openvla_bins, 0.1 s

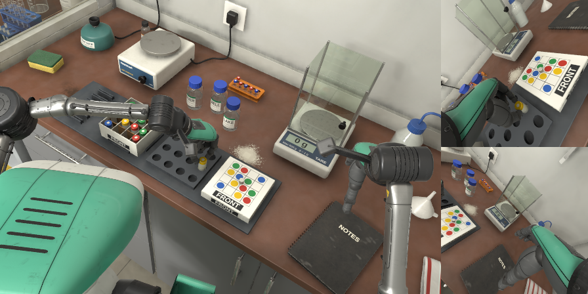R 257 72 741, -7 65 76, 30 -71 64, 96, tips 15 -12 123, 21 106 124, 4 106 125, -13 107 122, -28 104 102. L -49 28 984, -9 65 76, -84 36 -40, 8, tips 15 -31 125, 15 -64 126, 6 -44 74, -10 -40 66, -22 -40 59. Base. Camera 1724, 8 -65 -76

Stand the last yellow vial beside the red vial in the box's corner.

128 128 128 128 128 128 255 128 128 128 128 128 128 128 128 128 128 128 128 128 128 128 128 125 125 128 128 128 0 128 128 128 128 128 128 128 128 126 128 128 126 128 128 127 128 128 128
